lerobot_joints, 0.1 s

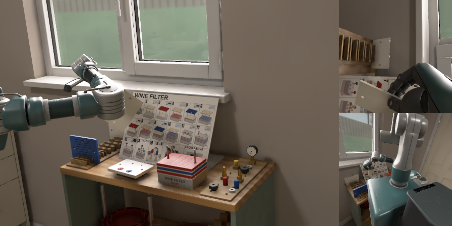R joints 89 25 -77 107 57 -76 3, 563 61 259, 49 -28 -83, 39 92 -8, 0, tips 15 40 124, 24 55 125, 7 55 125, -10 42 56, -22 41 52. Torso joints 626. Base. Camera -225 -1524 701, 54 80 -27, 82 -57 -7
{"j1.pos": 89.5, "j2.pos": 24.8, "j3.pos": -76.8, "j4.pos": 107.4, "j5.pos": 56.7, "j6.pos": -76.3, "j7.pos": 3.2, "grip.pos": 0, "thumb_x.pos": 15.3, "thumb_y.pos": 40.5, "thumb_z.pos": 124.2, "index_x.pos": 24.1, "index_y.pos": 54.7, "index_z.pos": 124.9, "middle_x.pos": 6.5, "middle_y.pos": 54.7, "middle_z.pos": 125.3, "ring_x.pos": -10.3, "ring_y.pos": 42.0, "ring_z.pos": 56.1, "little_x.pos": -21.7, "little_y.pos": 41.4, "little_z.pos": 51.6, "t1.pos": 625.5, "forward.pos": 0.0, "left.pos": 0.0, "turn_left.pos": 0.0}

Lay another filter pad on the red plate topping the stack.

{"j1.pos": 91.8, "j2.pos": 33.5, "j3.pos": -80.1, "j4.pos": 112.3, "j5.pos": 59.2, "j6.pos": -74.2, "j7.pos": -15.2, "grip.pos": 1, "thumb_x.pos": 16.6, "thumb_y.pos": 54.5, "thumb_z.pos": 119.4, "index_x.pos": 22.5, "index_y.pos": 48.3, "index_z.pos": 122.4, "middle_x.pos": 5.9, "middle_y.pos": 48.3, "middle_z.pos": 122.2, "ring_x.pos": -10.5, "ring_y.pos": 42.2, "ring_z.pos": 55.7, "little_x.pos": -21.1, "little_y.pos": 40.9, "little_z.pos": 52.0, "t1.pos": 622.6, "forward.pos": 0.0, "left.pos": 0.0, "turn_left.pos": 0.0}
